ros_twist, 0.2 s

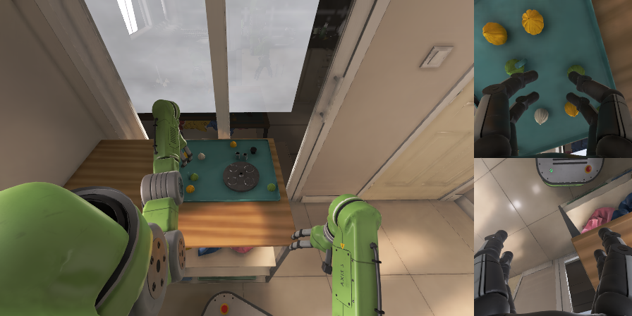R 369 -120 60, 0 0 -100, 0 100 0, 126, tips 18 -74 147, 18 74 147, -18 74 147, -18 -74 147. L 500 512 77, -5 0 -100, 6 100 0, 43, tips 18 29 147, 18 -29 146, -18 -29 147, -18 29 147. Base. Head 25 46. Camera 106 36 671, 63 29 -72, 42 -91 0

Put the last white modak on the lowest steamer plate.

right_twist: {linear: {x: 0.000, y: 0.000, z: 0.000}, angular: {x: 0.00, y: 0.00, z: 0.00}}
right_gripper: {position: 0.126}
right_thumb: {thumb_x: 0.000, thumb_y: 0.000, thumb_z: 0.000}
right_index: {index_x: 0.000, index_y: 0.000, index_z: 0.000}
right_middle: {middle_x: 0.000, middle_y: 0.000, middle_z: 0.000}
right_ring: {ring_x: 0.000, ring_y: 0.000, ring_z: 0.000}
left_twist: {linear: {x: 0.217, y: -0.076, z: -0.015}, angular: {x: -0.01, y: -0.02, z: -0.03}}
left_gripper: {position: 0.042}
left_thumb: {thumb_x: 0.000, thumb_y: 0.000, thumb_z: 0.000}
left_index: {index_x: 0.000, index_y: 0.000, index_z: 0.000}
left_middle: {middle_x: 0.000, middle_y: 0.000, middle_z: 0.000}
left_ring: {ring_x: 0.000, ring_y: 0.000, ring_z: 0.000}
cmd_vel: {linear: {x: 0.000, y: 0.000}, angular: {z: 0.00}}
head: {pan: 0.00, tilt: 0.00}
